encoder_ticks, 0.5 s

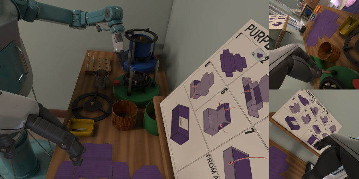R joints 105 77 -64 106 -105 75 -151, 523 -408 445, 29 0 -96, 96 0 29, 96, tips 15 -12 123, 21 106 124, 4 106 125. L joints 64 46 -42 98 79 -76 -40, 552 221 232, 25 9 -96, -29 96 1, 0, tips 15 -38 124, 16 -56 126, 6 -45 65. Torso joints 305. Base. Camera 654 -555 710, -3 78 -63, 99 12 10
3246,2924,1322,3258,856,2896,331,96,15,-12,123,21,106,124,4,106,125,2781,2571,1571,3160,2948,1178,1598,0,15,-38,124,16,-56,126,6,-45,65,305,0,0,2048

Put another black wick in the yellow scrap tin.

3246,2924,1322,3258,856,2896,331,96,15,-12,123,21,106,124,4,106,125,2733,2482,1497,3305,2829,1188,1797,0,16,-45,122,17,-51,123,6,-44,65,305,0,0,2048
